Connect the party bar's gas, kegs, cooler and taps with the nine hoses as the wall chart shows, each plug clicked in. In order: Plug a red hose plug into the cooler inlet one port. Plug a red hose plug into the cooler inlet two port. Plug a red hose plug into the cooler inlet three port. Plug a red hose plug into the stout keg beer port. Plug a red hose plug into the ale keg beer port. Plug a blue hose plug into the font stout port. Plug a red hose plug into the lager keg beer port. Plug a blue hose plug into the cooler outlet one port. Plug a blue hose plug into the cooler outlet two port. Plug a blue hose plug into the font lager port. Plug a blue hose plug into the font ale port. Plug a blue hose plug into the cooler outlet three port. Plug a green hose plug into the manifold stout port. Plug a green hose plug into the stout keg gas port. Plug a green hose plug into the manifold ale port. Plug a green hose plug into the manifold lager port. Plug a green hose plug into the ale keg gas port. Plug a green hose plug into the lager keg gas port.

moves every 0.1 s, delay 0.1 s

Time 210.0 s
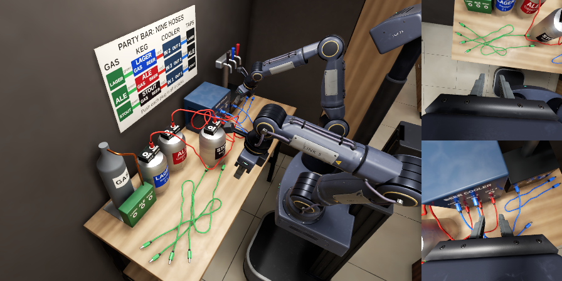C543 R540689535472591531573499568031e621597493 L523649375477597512546500589031e605604333

R545510516500520500500
R544515516500520500500
R541520516500519500500
R538525515500519500500
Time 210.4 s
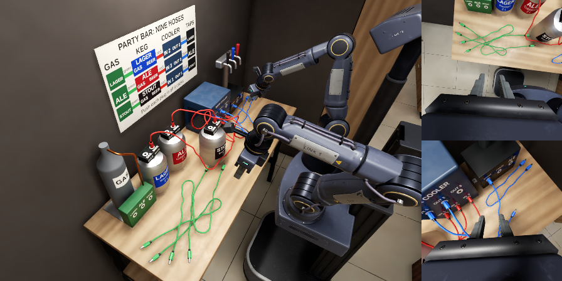C543 R562694543483590539591500540031e629596491 L523649375477597512546500589031e605604333

R533530514500519500500
R528534514500520500500
R524538513500520500500
R518540510500519500500
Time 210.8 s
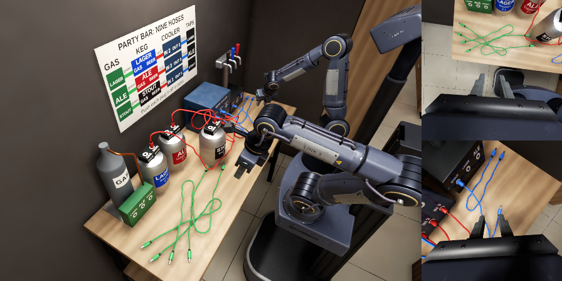C543 R574706548493590542599500516031e622597492 L523649375477597512546500589031e605604333

R513543507500518500500
R507542505500516501500
R503533503500510501500
R501523501500504500500
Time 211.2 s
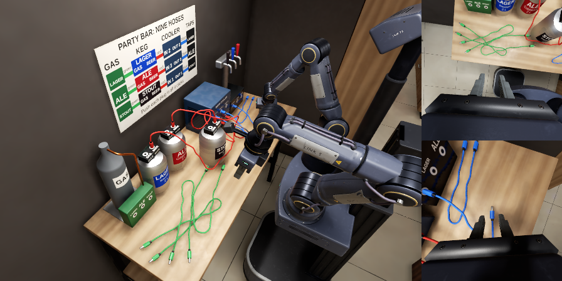C543 R579724552504590542599500490031e603604495 L523649376477597512546500589031e605604333

R501511500500501500500
R501503499
hold
hold
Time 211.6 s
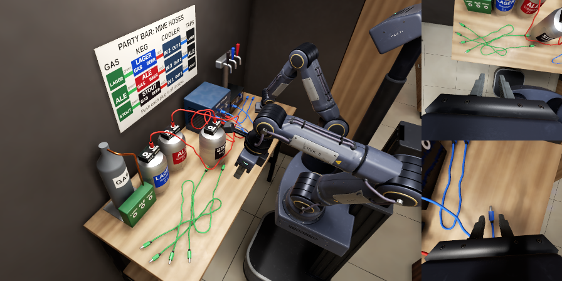C543 R580730552506591542599500486031e595609496 L523649376477597512546500589031e605604333

hold
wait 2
R500508501
R499516502
R499516502
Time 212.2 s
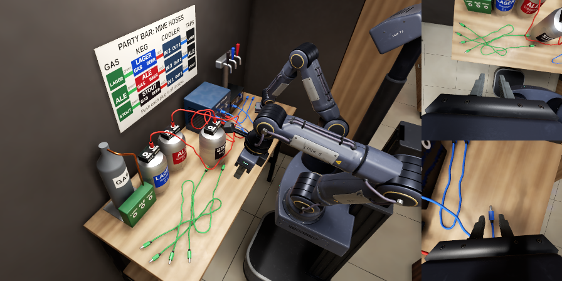C543 R579733552506591542599500486031e592611496 L523649375477597512546500589031e605604333

R500509501
R501506500
R501506500
R501506500
